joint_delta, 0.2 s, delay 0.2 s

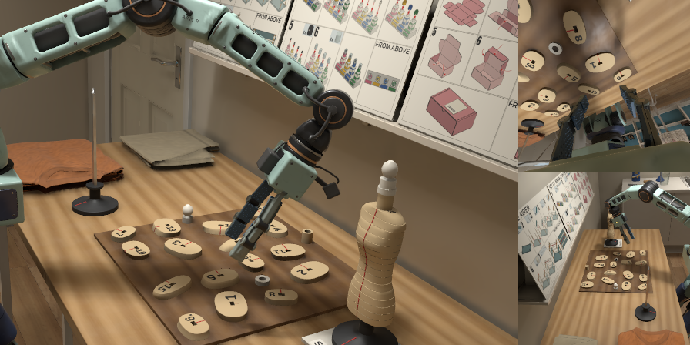R joints 24 59 -23 64 11 91 -22, 415 -317 148, -47 22 -86, -39 -92 -2, 71. Torso joints 394. Base. Camera -115 -1189 634, 51 79 -33, 85 -52 7

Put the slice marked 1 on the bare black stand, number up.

R585507488497632537685500 B500500500
